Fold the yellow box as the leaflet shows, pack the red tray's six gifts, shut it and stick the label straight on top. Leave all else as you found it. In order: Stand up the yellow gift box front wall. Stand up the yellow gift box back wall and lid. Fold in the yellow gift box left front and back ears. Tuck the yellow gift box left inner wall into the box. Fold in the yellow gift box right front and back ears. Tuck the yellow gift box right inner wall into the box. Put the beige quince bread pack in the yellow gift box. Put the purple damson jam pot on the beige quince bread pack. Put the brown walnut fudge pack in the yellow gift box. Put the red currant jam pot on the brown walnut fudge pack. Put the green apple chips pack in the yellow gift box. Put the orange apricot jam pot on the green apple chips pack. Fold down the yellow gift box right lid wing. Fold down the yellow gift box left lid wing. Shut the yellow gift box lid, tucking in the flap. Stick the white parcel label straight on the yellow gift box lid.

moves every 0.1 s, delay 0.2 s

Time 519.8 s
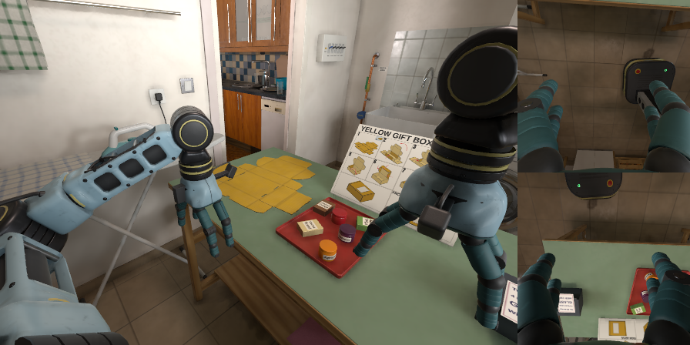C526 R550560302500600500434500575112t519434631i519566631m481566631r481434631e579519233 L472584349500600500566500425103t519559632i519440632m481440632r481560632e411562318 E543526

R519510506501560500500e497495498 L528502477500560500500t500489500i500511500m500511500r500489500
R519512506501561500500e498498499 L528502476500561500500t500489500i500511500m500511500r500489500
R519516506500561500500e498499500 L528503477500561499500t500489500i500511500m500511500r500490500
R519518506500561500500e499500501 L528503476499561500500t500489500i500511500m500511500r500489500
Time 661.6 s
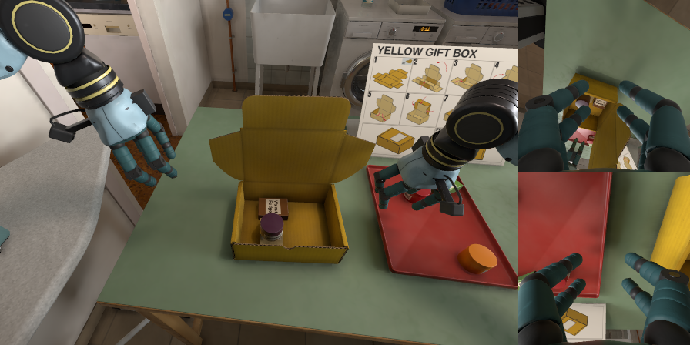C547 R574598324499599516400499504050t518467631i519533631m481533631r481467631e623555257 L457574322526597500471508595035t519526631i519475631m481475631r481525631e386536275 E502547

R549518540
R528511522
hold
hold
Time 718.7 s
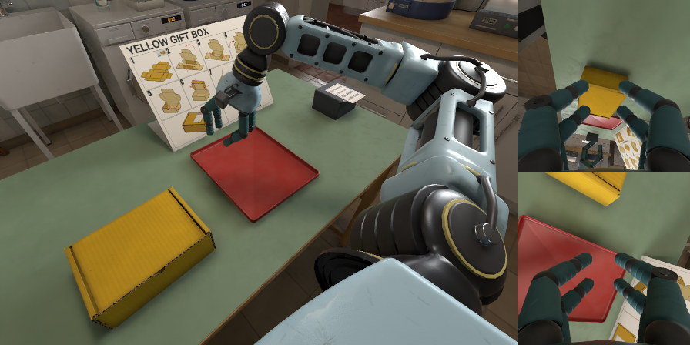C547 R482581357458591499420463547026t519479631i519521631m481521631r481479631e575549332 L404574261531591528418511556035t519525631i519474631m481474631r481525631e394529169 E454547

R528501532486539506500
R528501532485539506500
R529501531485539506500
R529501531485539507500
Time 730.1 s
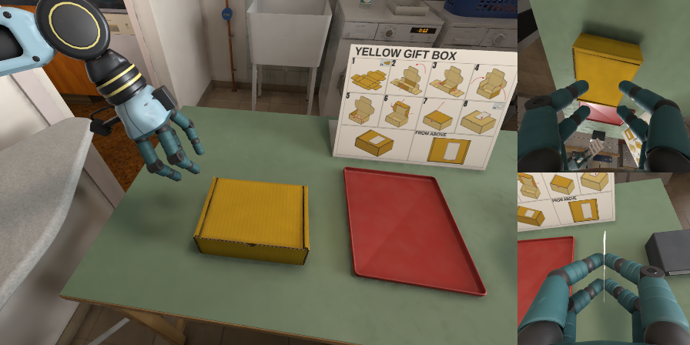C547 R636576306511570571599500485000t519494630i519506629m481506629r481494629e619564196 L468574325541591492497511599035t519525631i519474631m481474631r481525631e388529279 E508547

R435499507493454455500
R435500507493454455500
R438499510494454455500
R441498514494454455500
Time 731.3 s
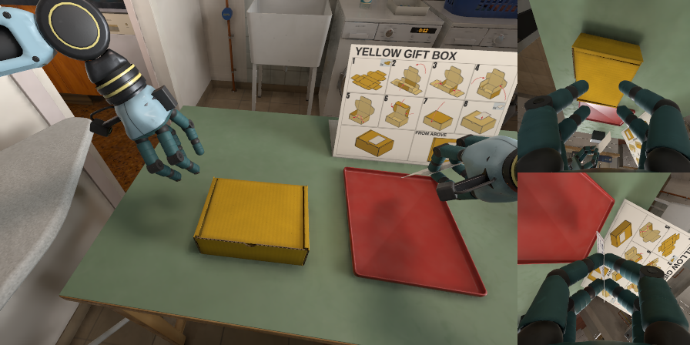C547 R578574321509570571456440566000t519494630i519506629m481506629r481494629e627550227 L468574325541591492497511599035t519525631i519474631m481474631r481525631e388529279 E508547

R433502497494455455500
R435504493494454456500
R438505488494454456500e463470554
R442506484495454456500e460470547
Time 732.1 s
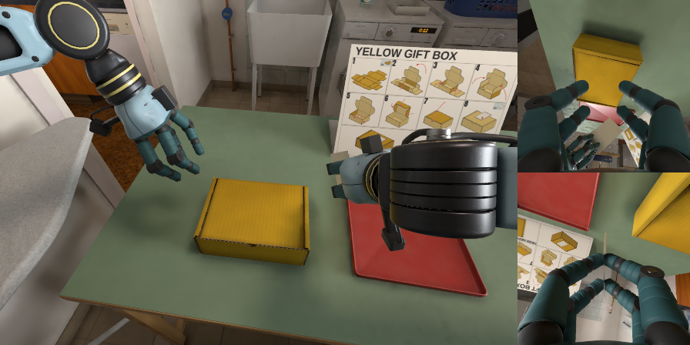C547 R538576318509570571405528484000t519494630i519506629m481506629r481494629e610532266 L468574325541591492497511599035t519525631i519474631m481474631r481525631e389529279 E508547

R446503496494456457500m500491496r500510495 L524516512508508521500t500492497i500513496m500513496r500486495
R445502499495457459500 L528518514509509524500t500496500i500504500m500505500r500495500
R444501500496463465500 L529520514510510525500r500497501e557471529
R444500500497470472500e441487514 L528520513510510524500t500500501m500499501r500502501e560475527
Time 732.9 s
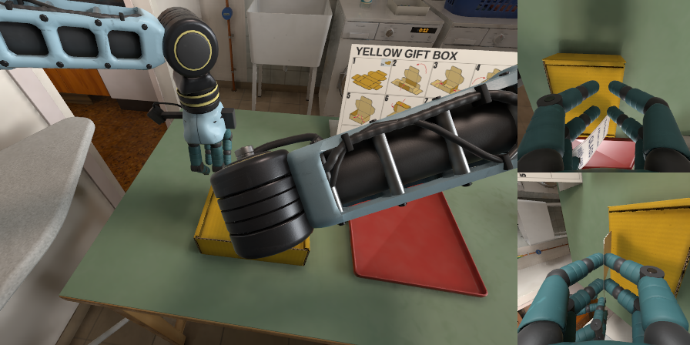C547 R504578316509571570489571430000t519494630i519506629m481506629r481494629e574518282 L480583332503600502510498599005t519511629i519490629m481491629r481509629e413516292 E508547

hold
R501499499500500500500
Lm500498501r500502501
hold
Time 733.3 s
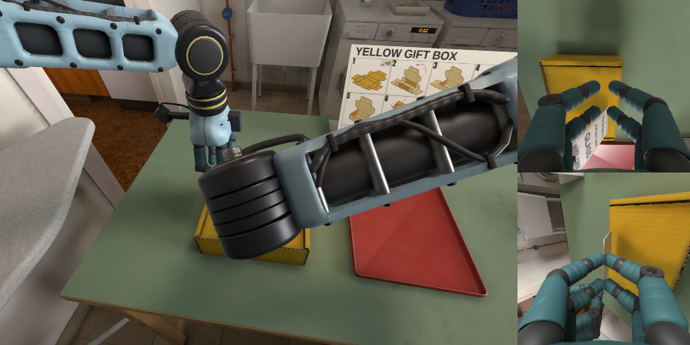C547 R503578316508571570492571430000t519494630i519506629m481506629r481494629e571518283 L481584332500600503511497599010t519514631i519487630m481487630r481513630e416515293 E508547

R501502499502500500500
R501508498506500500500 L501500500500501500500
R500515497511500499500
R500520495514500498500
R500521494515501498500 L501499500
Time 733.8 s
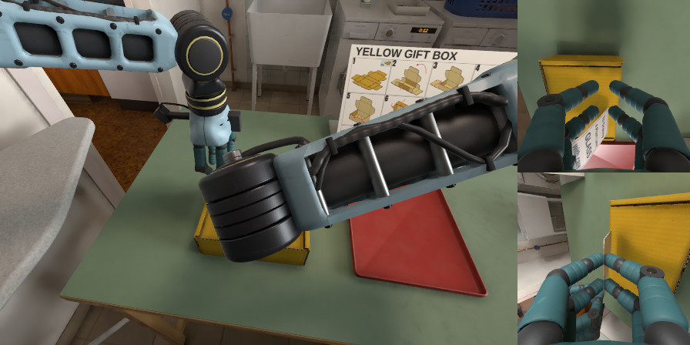C547 R503579317509569572492572431000t519494630i519506629m481506629r481494629e571518283 L481584333500600503511497599012t519514631i519486631m481486631r481514631e416515293 E508547

R500519494513500499500
R500517494510500499500
R500514495
R500513494 L508503498
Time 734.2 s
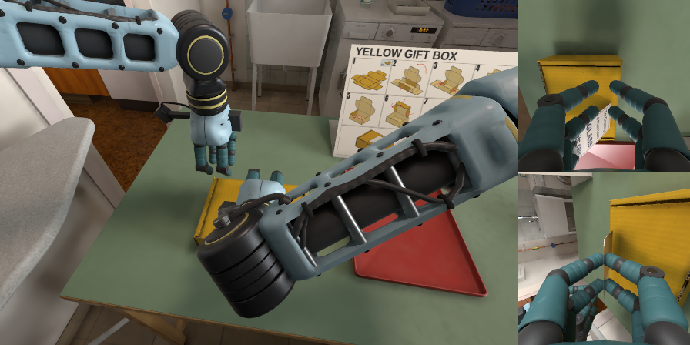C547 R503585316510557581493582443000t519494630i519506629m481506629r481494629e564519285 L481584333500600503512497599012t519514631i519486631m481486631r481514631e416515293 E508547

R500512492499500500500 L525510496
R500514489496500501500 L542517493e536501515
R500516488493500501500 L553522491e546503518
R500519488491500501500 L554526490e547505516
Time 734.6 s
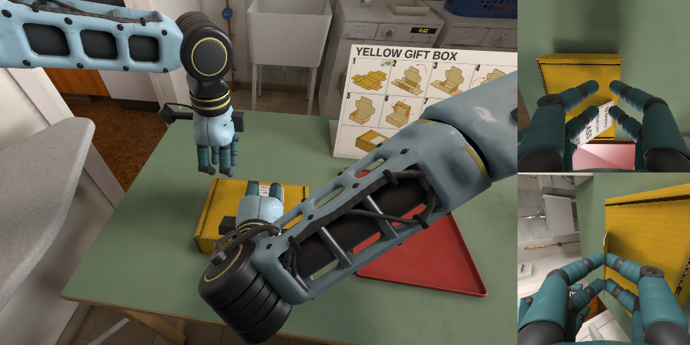C547 R503590314510553584494585447000t519494630i519506629m481506629r481494629e560521286 L483585333500600503512497599012t519514631i519486631m481486631r481514631e418515294 E508547

R500520489491500501500 L546530488e541508514
R499519490492500501500 L535530487
R499513493494500501500 L521526490
L510520493
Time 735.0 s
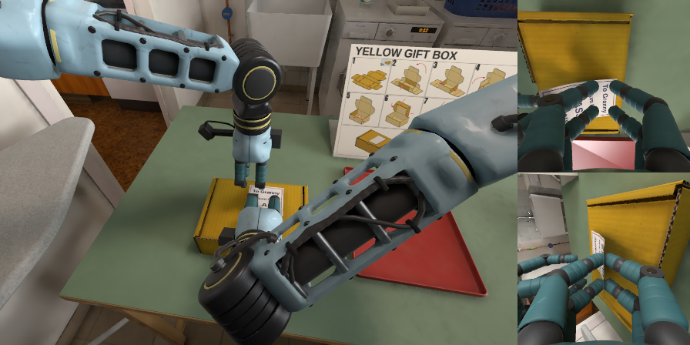C547 R502595311510560579493580440000t519494630i519506629m481506629r481494629e559523287 L499593330499600503512497599012t519514631i519486631m481486631r481514631e432516299 E508547

L503515496
R500500498 L500511498
L500507499
Rt500503499i500495498m500495498r500507497
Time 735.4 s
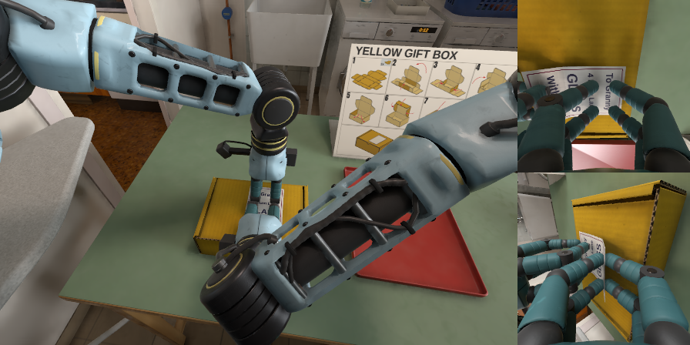C547 R502599309509564576492577436000t519494630i519507629m481506629r481494629e559525288 L504600328500600503512497599012t519514631i519486631m481486631r481514631e437518301 E508547

Rt500501500i500499500m500499500r500501500 Lm500499501
Rt500498500i500502500m500502500r500498500 Li500498501
Rt500496500i500504500m500504500r500496500
Rt500492500i500507500m500507500r500492500 Lm500498501
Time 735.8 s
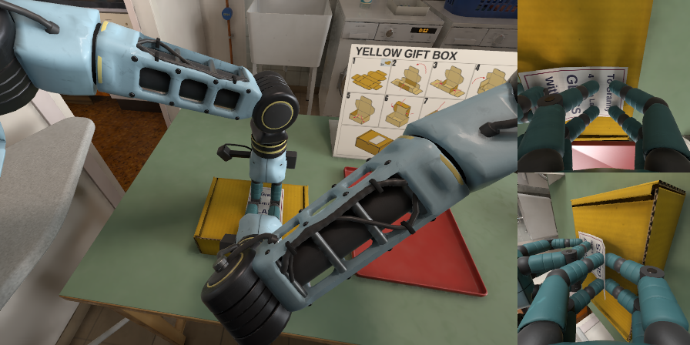C547 R502599309509564576492577436000t519494630i519507630m481507630r481494630e559525288 L505601328500600503512497599011t519514631i519487630m481487630r481514631e437519302 E508547

Rt500492501i500508501m500509500r500492501
Ri500506501m500509500 Li500498501
R500499499m500507500r500496501 Li500498501
Rt500498500m500505500 Li500498502m500498502
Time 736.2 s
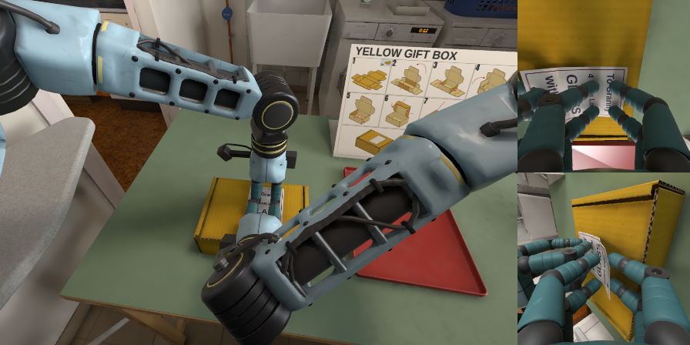C547 R502599309509564576492577436011t519486630i519513630m481514631r481487630e559525288 L505601328500600503512497599011t519514631i519487630m481487630r481514631e437519302 E508547

hold
Li500497502
Rm500501500
Lm500497501
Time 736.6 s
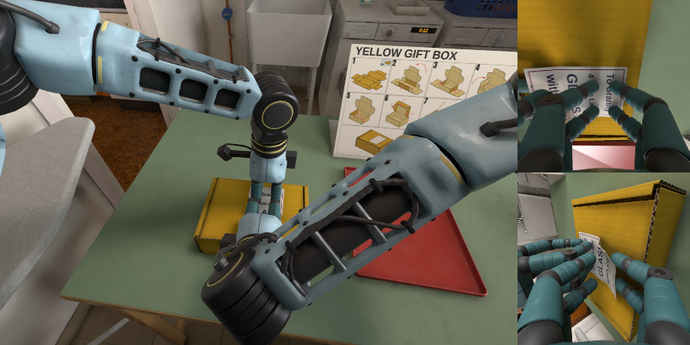C547 R502599309510564576492577436017t519483631i519516631m481520631r481484631e559525288 L505601328500600503512497599011t519514631i519487631m481487631r481514631e437519302 E508547

Rm500499500
hold
Rm500498500
Rm500498500 Li500496501
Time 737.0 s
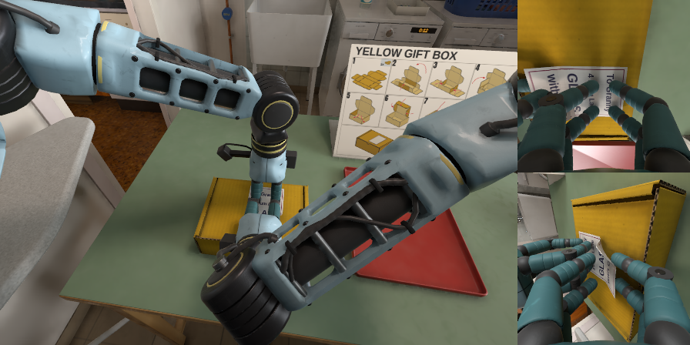C547 R502599309509564576492577436017t519483631i519516631m481520631r481484631e559525288 L505601328500600503512497599011t519514631i519487631m481487631r481514631e437519302 E508547

R500499496
R500499492m500498500 Lm500497501
R499497487
R498496482 Lm500497501
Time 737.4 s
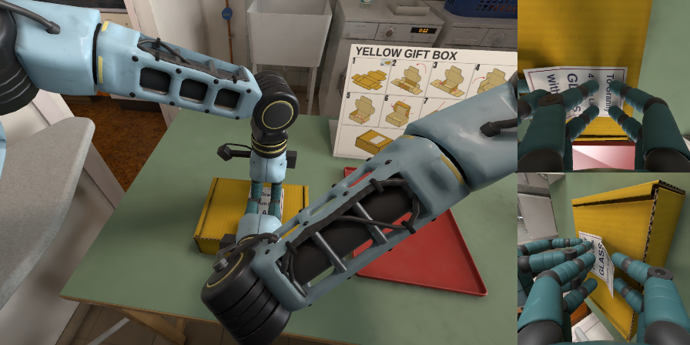C547 R502599309509564576492577436017t519483631i519516631m481519631r481484631e559525288 L505601328500600503512497599011t519514631i519487631m481486631r481514631e437519302 E508547

R498493480499500500500
R498493481498500500500
R499494485
R499496492498500500500
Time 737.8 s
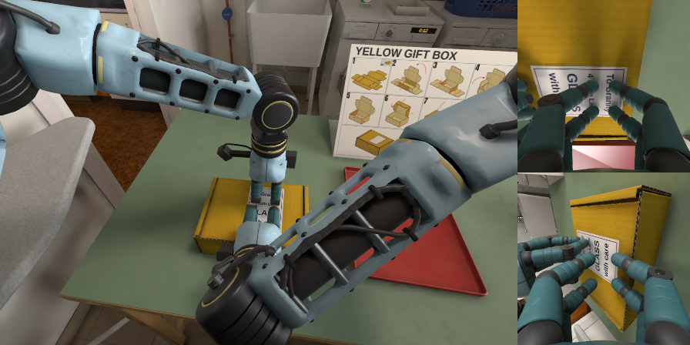C547 R501598305509564576492576436017t519483631i519516631m481517631r481484631e558525288 L505601328500600503512497599011t519514631i519486631m481486631r481514631e437519302 E508547

hold
R500499499
Lt500502501i500496502
hold
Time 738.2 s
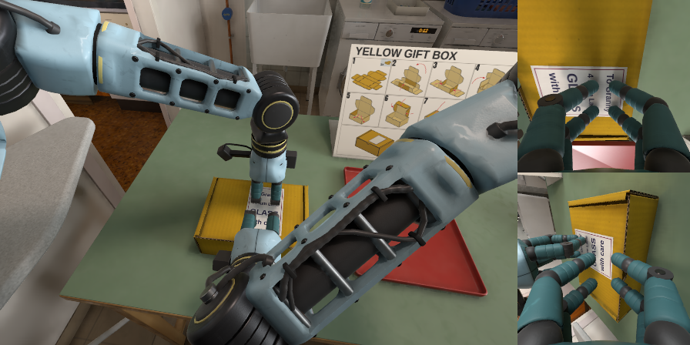C547 R501596301509566575492575434017t519483631i519516631m481517631r481483631e557525288 L505601328500600503512497599011t519514631i519486631m481486631r481514631e437519302 E508547

hold
Lm500496501
R501501500
R502501500 Li500495501
hold
R501500499 Lm500497501
hold
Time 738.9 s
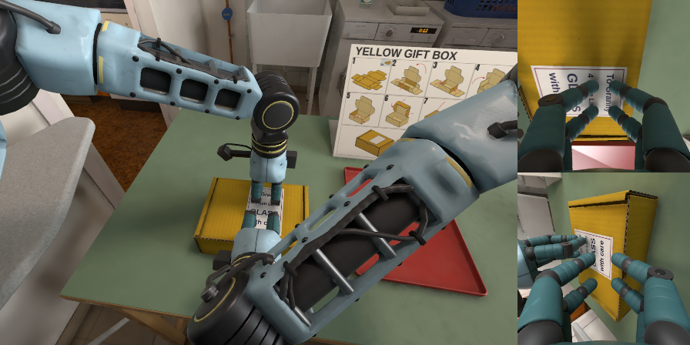C547 R501596301509566574492575434017t519483631i519516631m481517631r481484631e558525288 L505601328500600503512497599011t519514631i519486631m481486631r481514631e437519302 E508547

hold
R513489494494500501500 L499503498
R527478489488501503500 L499502498
R539472490484502506500 L499497498
R545473496482503508500 L499491495m500498501
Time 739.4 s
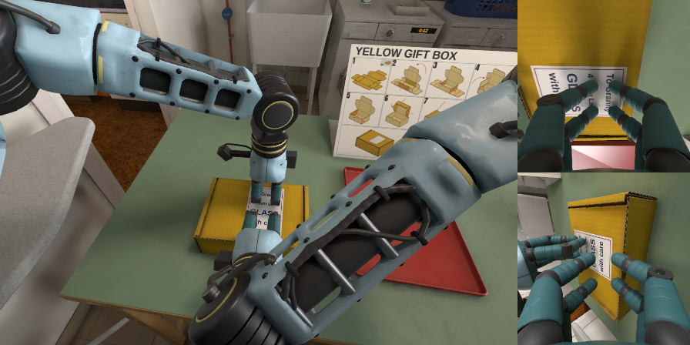C547 R502596301509567574492574433017t519483631i519516631m481517631r481483631e559524288 L505601328500600503512497599012t519514631i519485631m481485631r481514631e437519302 E508547

R546476503482505511500e587506471 L497489484t500502500e495490494
R544479508483507513500 L496491473t500500499i500502500m500501500e493487492
R544481509484508514500 L496499472t500499499i500503499m500502499
R544482509484508514500 L497506479i500504499
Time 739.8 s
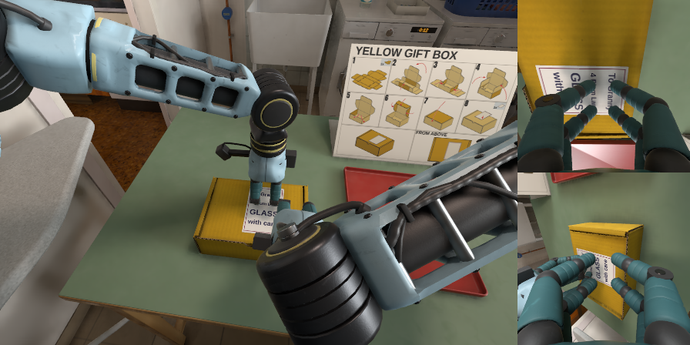C547 R515588298505580560485560421017t519483631i519516631m481517631r481483631e583524282 L504599326500600503512497599017t519516632i519482632m481483632r481514631e436518301 E508547

R544482510484508514500 L499510489t500499500
R543483511484508514500 L499511495m500501500
R543483512484508514500 L499508497
R542483511485508514500
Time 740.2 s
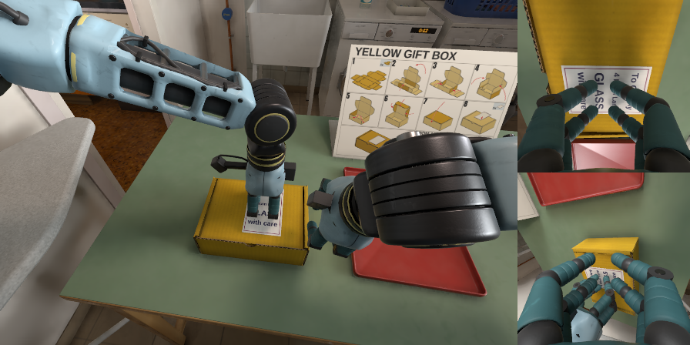C547 R529582301496590544470541414017t519483631i519516631m481517631r481483631e607530269 L503600320501600503512497599013t519515631i519485631m481485631r481514631e434516300 E508547

R543483511485508514500 L499497499
R541484511485508514500 L499492497i500499500
R530488508489506510500 L498490486e497492494
L496493475e496490492
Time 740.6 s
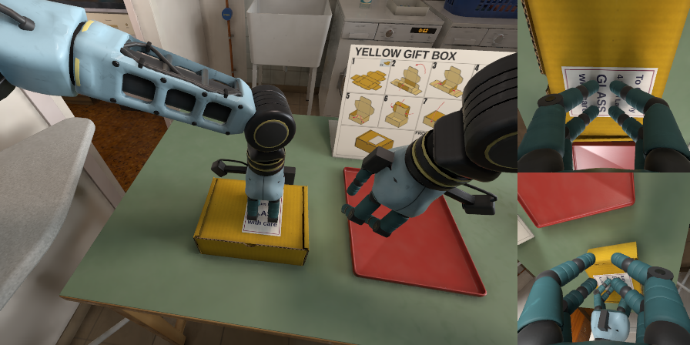C547 R542577305484594529457520412017t519483631i519516631m481517631r481483631e618538255 L503602319500600503512497599011t519514631i519487631m481486631r481514631e434516300 E508547

L496499474e498492494
L496505481e500497498
L498509490
L499510496
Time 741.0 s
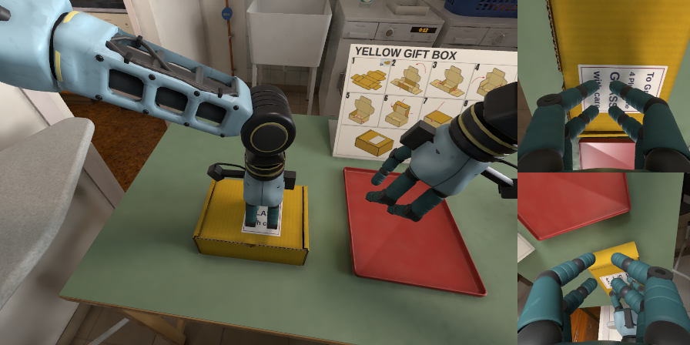C547 R550574307476595521451507413017t519483631i519516631m481517631r481483631e621540250 L502600313500600503512497599012t519514631i519486631m481486631r481514631e433513298 E508547

L499507498
L499503498
L499496499
L498487499
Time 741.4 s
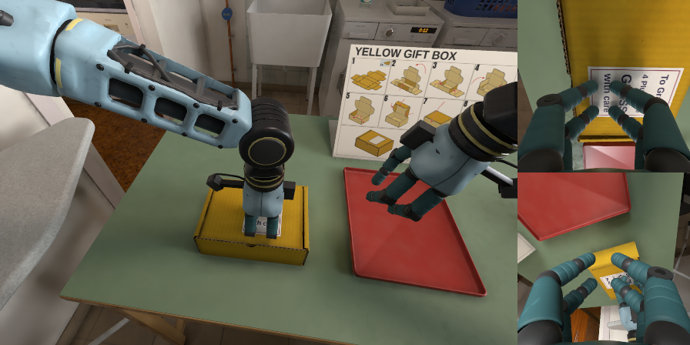C547 R550574307477595521451507413017t519483631i519516631m481517631r481483631e621540250 L502602311500600503512497599012t519514631i519486631m481486631r481514631e434514298 E508547

L492473500500499499500
L483462501500498498500e474490486
L466462504500495497500e457491480
L450468506500492496500e443498476
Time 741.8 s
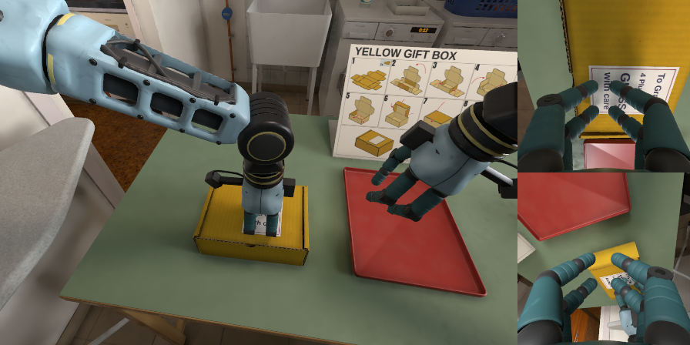C547 R550574307477595521451507413017t519483631i519516631m481517631r481483631e621540250 L501599311500600503512497599012t519514631i519486631m481486631r481514631e432513298 E508547

L439474508500489494500e432506471
L434477509500488494500
L432478508500488494500e428530468
L432479508499488494500e431543468
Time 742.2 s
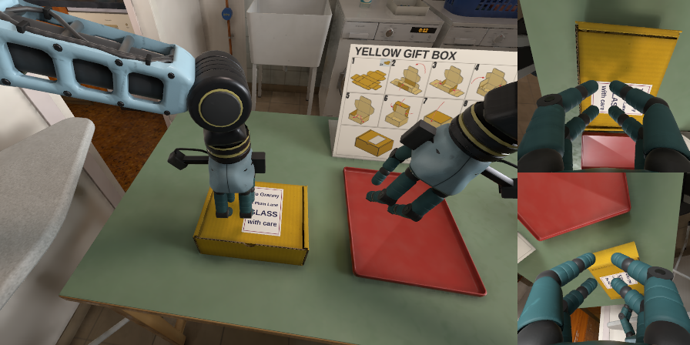C547 R550574307476595521451507413017t519483631i519516631m481517631r481483631e621540250 L489588313505600504504496600012t519514631i519486631m481486631r481514631e415511291 E508547

L432479508499488494500e438550467
L431480509500488495500
L431479509500488495500
L435480508500488496500
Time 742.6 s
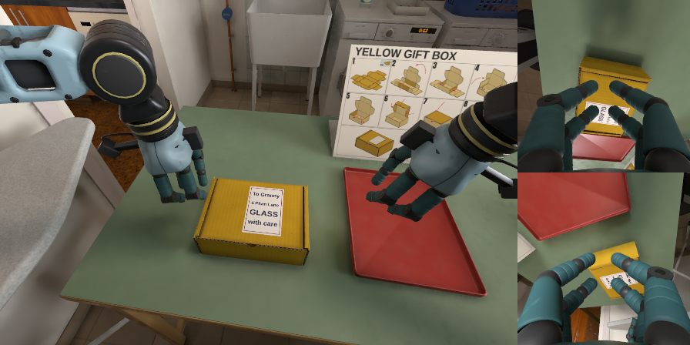C547 R550574307477595521451507413017t519483631i519516631m481517631r481483631e621540250 L468581316513599504491497600012t519514631i519486631m481486631r481514631e392523280 E508547

L453486505499491497500
L473492502
hold
L497499500
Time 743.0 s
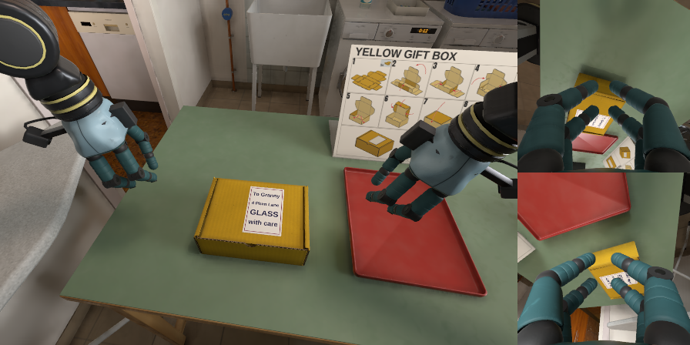C547 R550574307477595521451507413017t519483631i519516631m481517631r481483631e622541250 L448574320519598507478498598012t519514631i519486631m481486631r481514631e380537269 E508547

hold
hold
hold
hold
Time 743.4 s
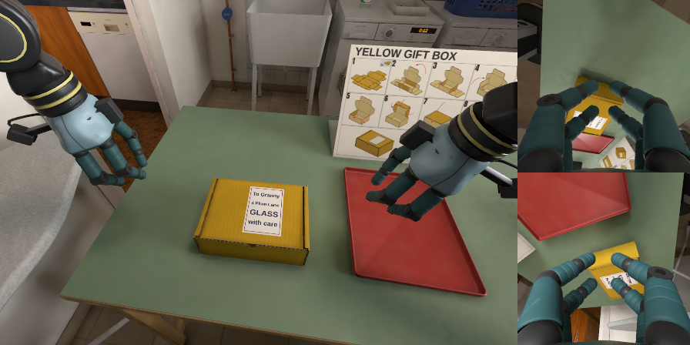C547 R550574307477595521451507413017t519483631i519516631m481517631r481483631e621540250 L445574320519598506477498597012t519514631i519486631m481486631r481514631e379539267 E508547

L499499499
hold
hold
hold
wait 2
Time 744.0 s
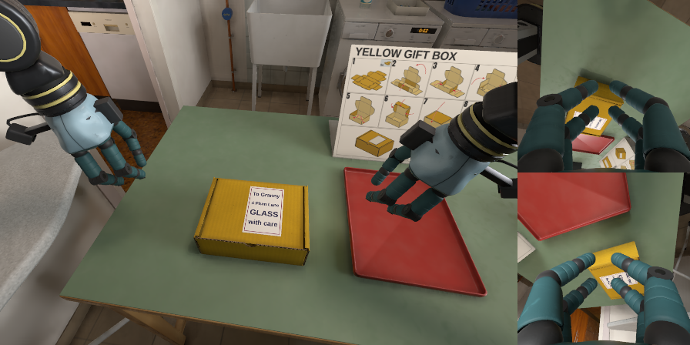C547 R550574307477595521451507413017t519483631i519516631m481517631r481483631e621540250 L445574320518598506477498597012t519514631i519486631m481486631r481514631e379539267 E508547

hold
hold
hold
hold
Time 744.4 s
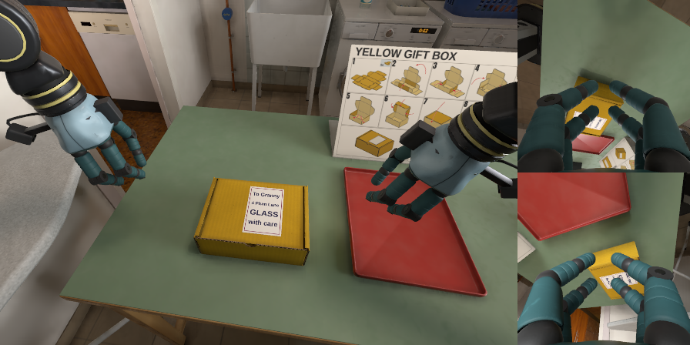C547 R550574307477595521451507413017t519483631i519516631m481517631r481483631e621540250 L445574320518598506477498597012t519514631i519486631m481486631r481514631e379539267 E508547

hold
hold
hold
hold
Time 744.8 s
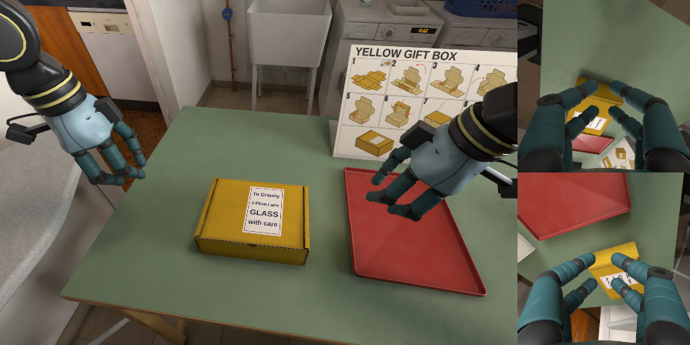C547 R550574307477595521451507413017t519483631i519516631m481517631r481483631e621540250 L445574320518598506477498597012t519514631i519486631m481486631r481514631e379539267 E508547

done
